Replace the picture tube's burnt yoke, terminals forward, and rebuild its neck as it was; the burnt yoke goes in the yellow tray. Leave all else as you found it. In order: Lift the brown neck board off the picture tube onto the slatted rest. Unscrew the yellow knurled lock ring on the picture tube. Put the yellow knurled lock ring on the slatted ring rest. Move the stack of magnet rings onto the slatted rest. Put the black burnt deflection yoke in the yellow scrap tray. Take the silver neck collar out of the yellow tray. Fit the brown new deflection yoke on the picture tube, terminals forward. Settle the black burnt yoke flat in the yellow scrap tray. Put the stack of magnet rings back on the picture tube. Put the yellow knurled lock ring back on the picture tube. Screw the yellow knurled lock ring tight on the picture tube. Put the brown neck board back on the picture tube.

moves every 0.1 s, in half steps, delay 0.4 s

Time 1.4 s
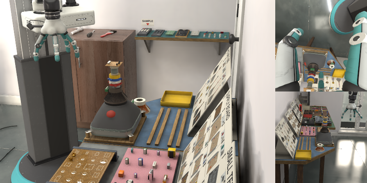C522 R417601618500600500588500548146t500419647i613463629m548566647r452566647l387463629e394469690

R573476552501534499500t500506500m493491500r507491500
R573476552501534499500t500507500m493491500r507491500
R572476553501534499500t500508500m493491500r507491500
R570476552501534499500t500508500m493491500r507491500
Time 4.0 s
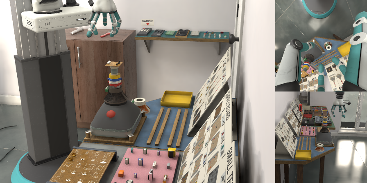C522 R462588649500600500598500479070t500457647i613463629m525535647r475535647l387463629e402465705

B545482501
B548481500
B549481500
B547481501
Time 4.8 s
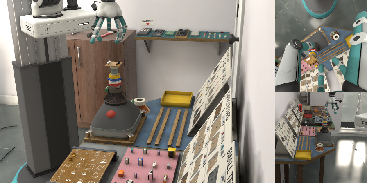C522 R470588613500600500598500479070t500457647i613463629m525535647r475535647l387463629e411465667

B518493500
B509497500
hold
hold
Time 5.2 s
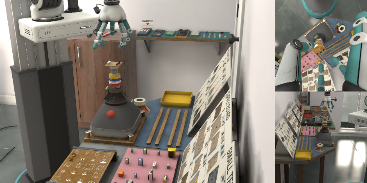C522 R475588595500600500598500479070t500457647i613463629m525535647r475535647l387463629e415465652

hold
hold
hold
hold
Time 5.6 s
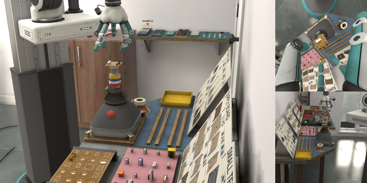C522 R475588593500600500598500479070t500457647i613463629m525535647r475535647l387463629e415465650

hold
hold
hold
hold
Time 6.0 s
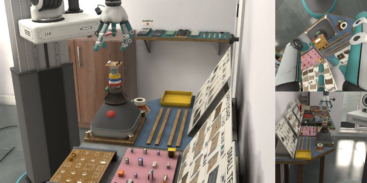C522 R476588592500600500598500479070t500457647i613463629m525535647r475535647l387463629e416465649

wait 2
R496506501t500499500m501501500r499501500
R494518503
R491534505
R493548507
R493556507
R493554504
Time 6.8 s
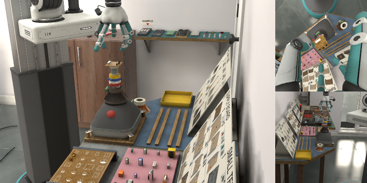C522 R475590593500600500598500479071t500456647i613463629m526535647r474535647l387463629e416466648

R494538503
R496522501t500502500m499498500r501498500
R496510501t500505500m497496500r503496500
R496504501t500509500m495493500r505493500
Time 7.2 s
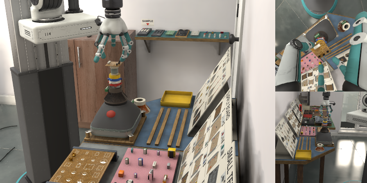C522 R474602594500600500598500479072t500456647i613463629m526536647r474536647l387463629e421468644

Rt500511500m493491500r507491500
Rt500501499m499499499r501499499l501500500
Rt500505497i497501503m497495497r503495497l503501503
Rt500513494i494502505m493490495r506490495l506502505
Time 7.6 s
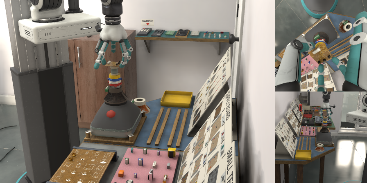C522 R474605594500600500598500479064t500460647i613463629m524533647r476532647l387463629e423469643

Rt500518492m491486494r509486494l506502505
Rt500517493i494502505l506502505
Rt500512496i494502505m496490497r505490497l506502505
Rt500512496i494502505m495491497r505491497l506502505
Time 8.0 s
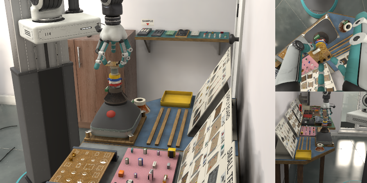C522 R474605594500600500598500479056t500464645i609465632m520530646r479530645l390465632e423469642

R496502501i494502504m495490497l506502504
R496500501t500514495i494502504m494489496r506490496l506502504
Rt500515495i495502503m494488496r507488496l506502504
Rt500516494i494502504m493487495r507488495l507502504
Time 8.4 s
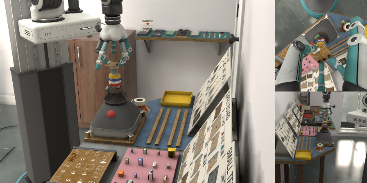C522 R474605594500600500598500479050t500467644i604467637m518528645r482527645l396467637e422469643

R497498500
Rt500516493i495501503r508487495
R497496500l504501502
R497494500
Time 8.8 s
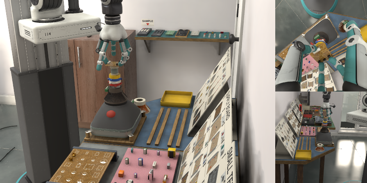C522 R474605594500600500598500479049t500468645i596469642m518528645r482528645l405469642e422469643

R497492503
R497488503t500517493m492486494r508486494l503501501
R497482500
R497472500
R501472501
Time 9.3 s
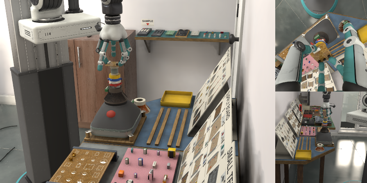C522 R474604594500600500598500479049t500468645i593470644m518528646r482527646l409470644e422469643

R515468502
R535466503
R558486506
R573514508
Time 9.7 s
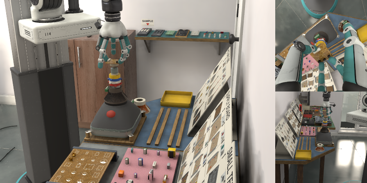C522 R474600594500600500598500479049t500468645i593470644m518528646r482528646l411471645e420468645

R572544510
R562568508
R554580508500502497500
R551584505
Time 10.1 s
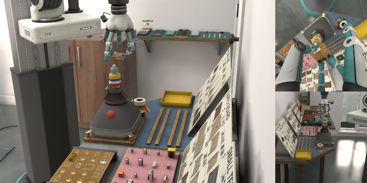C522 R484597595500600500598500479049t500468645i593470644m518528646r482528646l411471645e426470644

R552584506
R552584506499500499500
R551584507
R548584507
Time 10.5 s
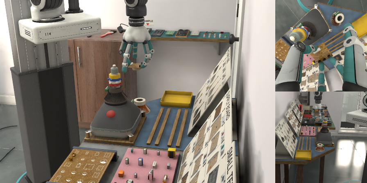C522 R500614597499600500598501478049t500468645i593470644m518528646r482528646l411471645e441480637

R544586506
R537590504
R524596502
R515596502
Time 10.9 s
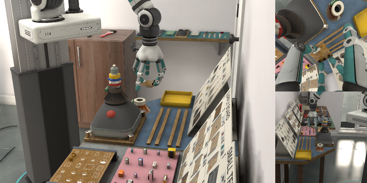C522 R513634598499600500598501478049t500468645i593470644m518528646r482528646l411471645e455494633

R507588502
R499578501
R497556500
R497532500l499500500
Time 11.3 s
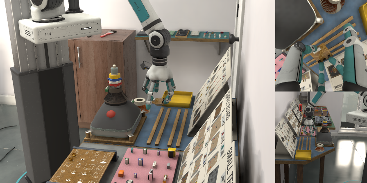C522 R519653599499600500598501478049t500468645i593470644m518528646r482528646l411471645e465511629

R497514500t500511496i505499497m496490496r505491496l493498497
R497504500t500499499i514496491m502499499r498499499l487496492
Rt500491501i515495490m506505500r494506500l483494489
Rt500489501m507507501r493507501l484495489
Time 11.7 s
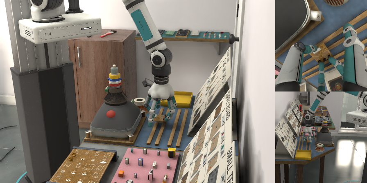C522 R520669599500600500598500478049t500468645i593470644m518528646r482528646l411471645e469522627

Rt500490501i507498494m508507501r492508501l486496490
Rt500496501i505499496m504504501r496504501
Rm501501500r499501500
Rt500501500i504499496
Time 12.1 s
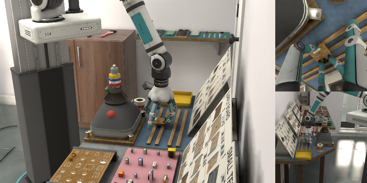C522 R520669599500600500598500478060t500461646i606465635m522531646r478531646l395466636e469522627

hold
Ri503498497
Ri502499498
hold
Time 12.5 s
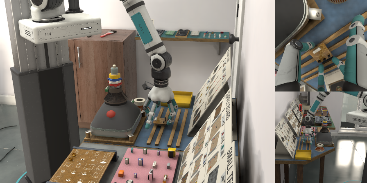C522 R520669599500600500598500478069t500458646i609465632m525535646r475535646l387464629e469522627

R497496500t500501500i502499498m499499500r501499500
R497486500t500504500m497496500r503496500
R497470500
R499444501t500504500m497496500r503496500
R496422501500502500500t500504500m497496500r503496500
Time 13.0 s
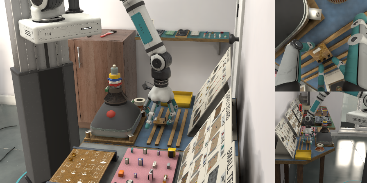C522 R520669599500600500598500478069t500458646i611464631m525534646r475535646l387464629e469522627

R494404500500508500500t500506499i499501501m497496499r503496499l501500501
R489398500500514500500t500501500i500501500m500499500r500499500l500499500
R485398498500522500500t500502499m499498499r501498499
R479402498501530501500t500509497i497501502m495493498r505493498l502500502
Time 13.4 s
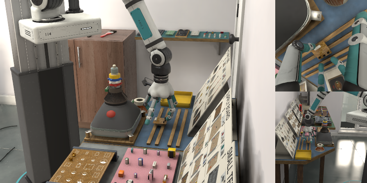C522 R520661599500600500598500478059t500462646i613463629m522530646r478531646l387464629e466513629

R476410498501534501500t500502500i500499500m499499500r501499500l500501500
R477420499500534500500t500506499i497501503m497496499r503496499l502501502
R477424499500536500500t500494503i502499498m503504502r497504502l499500499
R476424498501536501500
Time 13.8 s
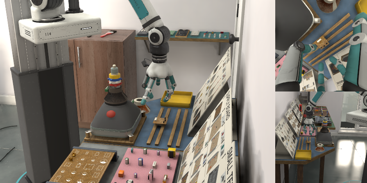C522 R517639598500600499594499465053t500466646i612464630m520528646r479528646l387463629e457497632

R475426496501536501500t500495501
R473428498500536500500t500498500
R469434499500534500500
R462442497501534501500
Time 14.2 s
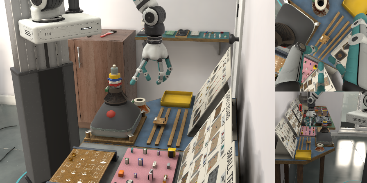C522 R512621598500600499580499441047t500469646i611464631m519526646r481526646l389464630e448486636

R455454496500536500500
R446464495500536500500
R438474495500534500500
R434482493500534500500
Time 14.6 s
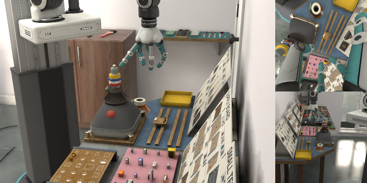C522 R505604597500600500559500419054t500465647i612463629m521528647r479528647l388464630e438477640

R428490493501536501500
R422496493501536501500
R424502492500536500500
R431508493500534500500
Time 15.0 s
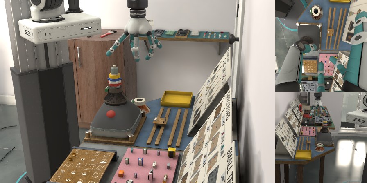C522 R494599596501600499538499407054t500465647i612463629m521528647r479528647l388464630e429471643

R451528497500534500500
R473550498500536500500
R489564500500534503500
R496566501499530501500
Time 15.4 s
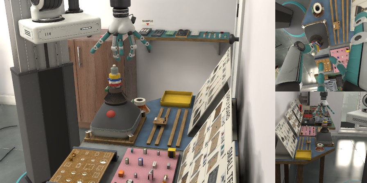C522 R477599594501600500507500400054t500465647i612463629m521528647r479528647l388464630e421468645

R497550500499524499500
R497530500500516500500t500502500m498498500r502498500
R496512501t500505500m496495500r504495500
R499504501t500508500r506493500
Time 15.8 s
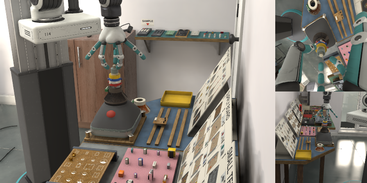C522 R473611594500600500484500401054t500465647i612463629m521528647r479528647l388464630e426472639

R497500500t500505500m497495500r503495500
Rt500505500m497495500r504495500
Rt500504498m498497498r502496498
Rt500513494i497501503m493491495r507490495l504501503
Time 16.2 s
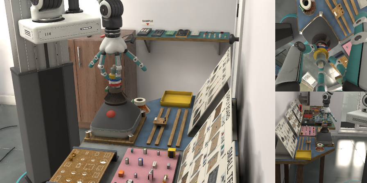C522 R473617594500600500474500403047t500468647i612463629m519526647r481526647l388464630e428474637

Rt500522488i494502505m489485490r511485490l506502505
Rt500524487m488484490r512483489l506502505
Ri494502505m488484490r512483489l506502505
Ri494502505l506502505
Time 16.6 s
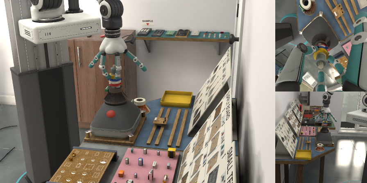C522 R473617594500600500474500403039t500471647i612463629m516522647r484522647l388464630e428474637

Ri494502505r513484490l506502504
Ri494502504l506502504
R497496500499492499500i494502504l506502504
R497496500499456499500i494502504l507502504
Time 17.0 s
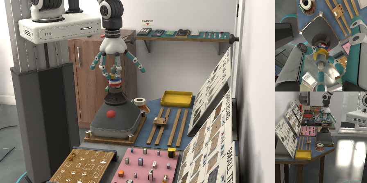C522 R473617594500600500474500403037t500473646i604466636m516521646r484521646l396466637e429474637

R497496500500416500500i493502504l507502504
R497496500500400500500i493502504m491482491r515486490l506502504
R497496500500396500500m494480491r518488490l506502503
R497496500500394500500i495502502
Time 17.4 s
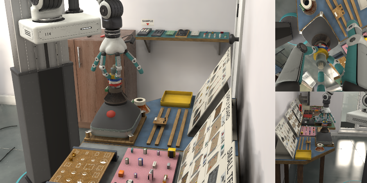C522 R473617594500600500489500401037t500473646i598468640m514523646r483520646l403468641e428474637

R499496501500396500500t500519490m493482491r516489491l502501501
R500496503500396500500t500522488i497501501m489481489r515487490l501500500
R498498504500396500500t500520489m490482490r513488491
R497498503500396500500t500518491m491484491r512489492
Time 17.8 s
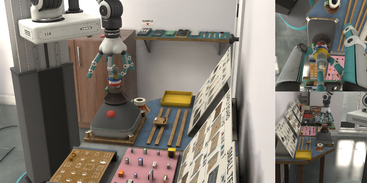C522 R473617594500600500562500422036t500474646i592470644m516523646r484519646l410471645e428474637

R497496503500396500500t500517492m492485492r512490493
R496496504500398500500t500516492r511491493
R496498504500398500500t500515493r511492494
R496498504500396500500m492485493
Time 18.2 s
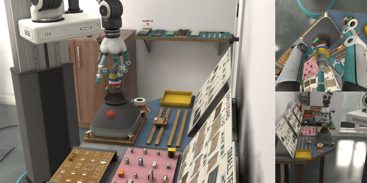C522 R474617593500600500599500490037t500474646i589471645m516523647r485520646l411471645e428474637

R494498503500396500500t500514493m493485493
R494498503499396501500t500514494m493486493r511492494
R493498501499396501500t500513494
R493498501500396500500r510493494
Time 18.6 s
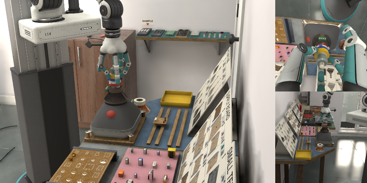C522 R474617594501600500577499564037t500474646i589471645m516523647r485520646l411471645e428473637

R493498501500398500500t500510496m495489495r508494496
R492498500500398500500t500503499m498496499r503498499
R492498500500404500500t500499500m501500500r500499500
R493498498500442500500m501500500r501500500
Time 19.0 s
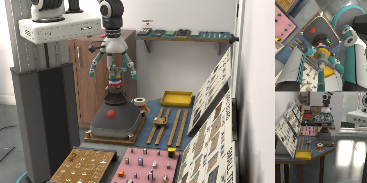C522 R474617594500600500508500600037t500474646i589471645m517523647r485521646l411471645e428473637

R494498500500490500500t500499500m502500500r501501500
R494500500500544500500t500499500m501501500r502501499
R496500501500584500500t500497500i502500499m502502500r501503499l498500499
R496500501500600500500t500494500i509497495m502503500r498505499l491497495
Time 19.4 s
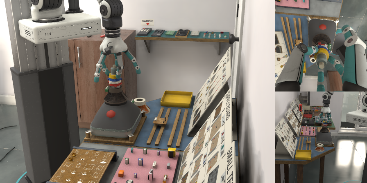C522 R474617594500600500447500585041t500472646i589471645m517524647r482522648l411471645e428473637

R499498501500602500500t500495500i513496492r497505499l484495491
R499498501500602500500i517494490r497504499l484495490
R497498500500604500500i514495491r498501500l485495490
R497498500500604500500r499499500l490497492
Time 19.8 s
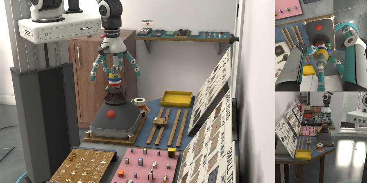C522 R473617594501600500506500600048t500468646i593470643m519526647r482526647l407470643e428473637

R497498500500602500500i506498495
R497498500500602500500
R496498501501602499500l498499498
R497498503501602499500i502500498
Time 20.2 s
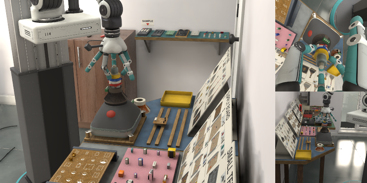C522 R473617594500600500576500566052t500466646i609464633m520527647r479528646l390464632e428473637

R497498500500602500500
R497498500500602500500i502500498
R497500500501604499500i503499497
R497498500501602499500
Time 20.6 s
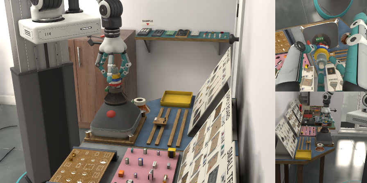C522 R473617594500600500600500493052t500466646i611464631m520527647r479527646l388463630e428473637

R497498500500602500500
R499498501500602500500
R497498503500602500500
R496498501500602500500
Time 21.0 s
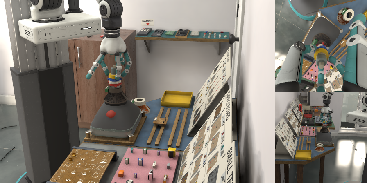C522 R473617594500600500572500431052t500466646i611464631m520527647r479527646l387463629e428473637

R497498500501602499500
R497498500501602499500
R497498500500604500500
R497498500500602500500
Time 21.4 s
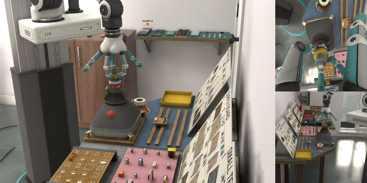C522 R473617594500600500502500400052t500466646i611464631m520527647r479527646l387463629e428473637

R497498500500602500500
R496498501500602500500
R497500503500602500500
R499498501500602500500i502499498m499499499
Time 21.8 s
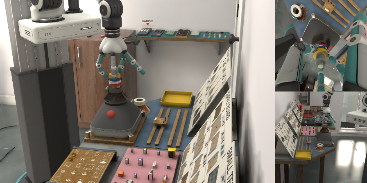C522 R473617594500600500430500429052t500466646i611464631m520527647r479527646l387463629e428473637

R497498500500602500500t500503500m497496499r502498500
R497498500500602500500t500504500m497495499r503497500
R497498500500576500500t500504500i501500499m497496500
R497498500499532499500t500504500m498497500r503497500
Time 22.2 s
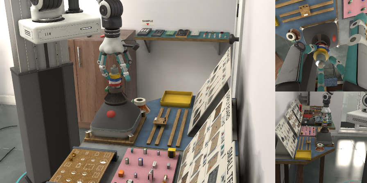C522 R473617594500600500400500509051t500466646i612464630m519527647r480527646l387463629e428473637

R497498500499506499500t500504500r502497500
R497498503500500500500r502496500
Rt500504498i501500499m497496498r502497498l501500501
Rt500513494i499500501m492490495r507491495l505502504
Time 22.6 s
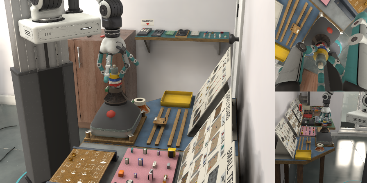C522 R473617594500600500414500551043t500471646i612464630m517523646r482525646l387463629e428473637

R497500500t500521489i496501504m488484491r511485491l506502505
R497498500500490500500t500521489i493502506m488485491l506502505
R497498500500452500500t500521488i493502506m488484490r511484491l506502505
R497498500500414500500t500521489i494502505l506502505
R496496501500400500500t500520489i495502504r512485491l506502504
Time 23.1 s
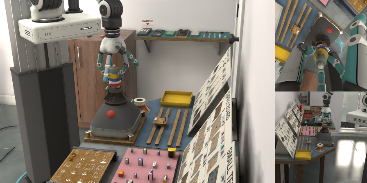C522 R473617594500600500414500551038t500473646i610464632m516521646r484523646l391465633e428473637

R496496501500398500500t500521489r513485491l506502504
R496498501500396500500l506502504
R496498501500396500500l507502504
R496498501500398500500l507502504
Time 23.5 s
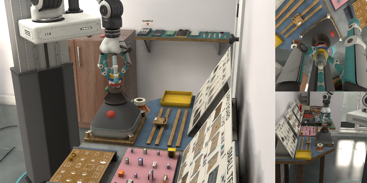C522 R473617594500600500400500499037t500473646i602467638m515521646r483522646l398467638e428473637

R496498501500398500500
R494498500500398500500i499500500r512486491l505502503
R494498500500398500500
R496498498500396500500
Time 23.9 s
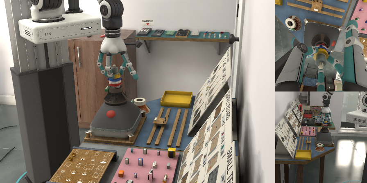C522 R474617594500600500431500428037t500473646i600468640m515521646r484522646l405469642e428473637

R496498498500396500500t500520489i496501502r511486492
R496498498500398500500i494502503
R496498498500398500500
R496498498500398500500t500521489i495502503
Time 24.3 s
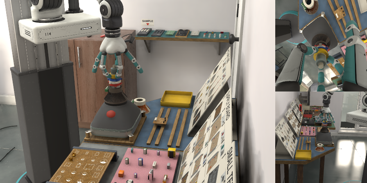C522 R474617594500600500503500400037t500473646i599468640m516521646r484522646l410471645e428473637

R496498498500398500500i495502502
R496498498500396500500
R496498498500396500500
R496498498499398499500
